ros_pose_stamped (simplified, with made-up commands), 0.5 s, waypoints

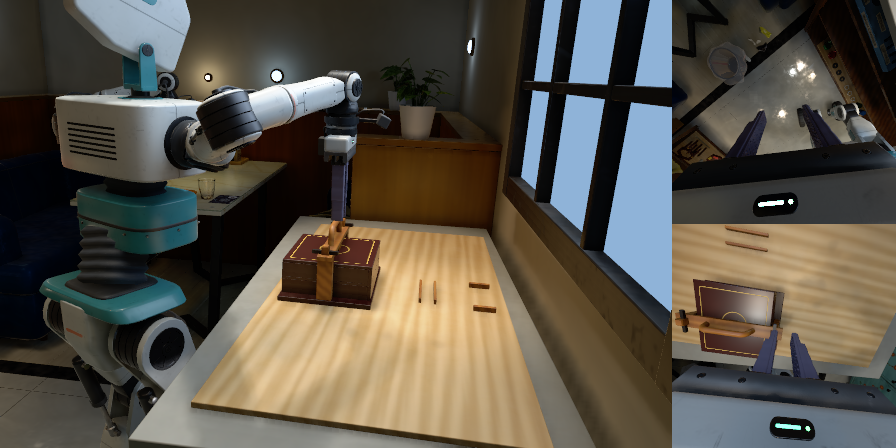R 158 -501 234, 1 0 -100, -92 -39 -1, 25. L 407 294 213, 1 0 -100, -5 -100 0, 68. Base. Camera -768 -1063 519, 82 50 -27, 53 -85 4
right_pose: {position: {x: 0.1581, y: -0.5008, z: 0.2338}, orientation: {x: -0.833, y: 0.553, z: -0.003, w: 0.002}}
right_gripper: {position: 0.0248}
left_pose: {position: {x: 0.4074, y: 0.2942, z: 0.2133}, orientation: {x: -1.000, y: 0.025, z: -0.003, w: 0.001}}
left_gripper: {position: 0.0680}
base: {forward: 0.0000, left: 0.0000, turn_left: 0.000}

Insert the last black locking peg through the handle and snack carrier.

right_pose: {position: {x: 0.1371, y: -0.5150, z: 0.2829}, orientation: {x: -0.831, y: 0.556, z: 0.003, w: 0.002}}
right_gripper: {position: 0.0799}
left_pose: {position: {x: 0.4074, y: 0.2940, z: 0.2132}, orientation: {x: -1.000, y: 0.025, z: -0.003, w: 0.001}}
left_gripper: {position: 0.0805}
